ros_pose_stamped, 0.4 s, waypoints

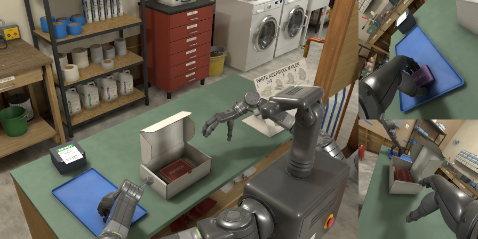R 499 -251 978, 2 38 -93, 47 81 34, 96, tips 15 -12 123, 21 104 125, 4 106 125, -13 107 122, -28 104 103. L 495 289 882, 0 0 -100, -100 -7 0, 57, tips 15 -10 125, 21 -83 126, 4 -81 125, -12 -81 122, -27 -80 109. Base. Camera -290 721 1869, 61 -57 -54, -68 -74 1
right_pose: {position: {x: 0.4993, y: -0.2510, z: 0.9776}, orientation: {x: -0.242, y: -0.951, z: -0.189, w: 0.039}}
right_gripper: {position: 0.0960}
right_thumb: {thumb_x: 0.0155, thumb_y: -0.0124, thumb_z: 0.1229}
right_index: {index_x: 0.0209, index_y: 0.1042, index_z: 0.1247}
right_middle: {middle_x: 0.0042, middle_y: 0.1063, middle_z: 0.1253}
right_ring: {ring_x: -0.0127, ring_y: 0.1074, ring_z: 0.1218}
right_little: {little_x: -0.0277, little_y: 0.1036, little_z: 0.1026}
left_pose: {position: {x: 0.4954, y: 0.2890, z: 0.8821}, orientation: {x: -0.732, y: 0.682, z: 0.001, w: 0.002}}
left_gripper: {position: 0.0575}
left_thumb: {thumb_x: 0.0149, thumb_y: -0.0097, thumb_z: 0.1248}
left_index: {index_x: 0.0210, index_y: -0.0832, index_z: 0.1258}
left_middle: {middle_x: 0.0041, middle_y: -0.0811, middle_z: 0.1253}
left_ring: {ring_x: -0.0125, ring_y: -0.0810, ring_z: 0.1215}
left_little: {little_x: -0.0275, little_y: -0.0802, little_z: 0.1092}
base: {forward: 0.0000, left: 0.0000, turn_left: 0.000}

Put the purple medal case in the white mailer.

right_pose: {position: {x: 0.4992, y: -0.2510, z: 0.9776}, orientation: {x: -0.242, y: -0.951, z: -0.189, w: 0.038}}
right_thumb: {thumb_x: 0.0154, thumb_y: -0.0126, thumb_z: 0.1233}
right_index: {index_x: 0.0218, index_y: 0.1050, index_z: 0.1241}
right_ring: {ring_x: -0.0126, ring_y: 0.1074, ring_z: 0.1219}
right_little: {little_x: -0.0280, little_y: 0.1052, little_z: 0.1023}
left_pose: {position: {x: 0.4954, y: 0.2893, z: 0.8820}, orientation: {x: -0.732, y: 0.681, z: 0.001, w: 0.002}}
left_gripper: {position: 0.0371}
left_thumb: {thumb_x: 0.0160, thumb_y: -0.0214, thumb_z: 0.1239}
left_index: {index_x: 0.0211, index_y: -0.0736, index_z: 0.1249}
left_middle: {middle_x: 0.0038, middle_y: -0.0748, middle_z: 0.1244}
left_ring: {ring_x: -0.0125, ring_y: -0.0757, ring_z: 0.1216}
left_little: {little_x: -0.0277, little_y: -0.0756, little_z: 0.1091}
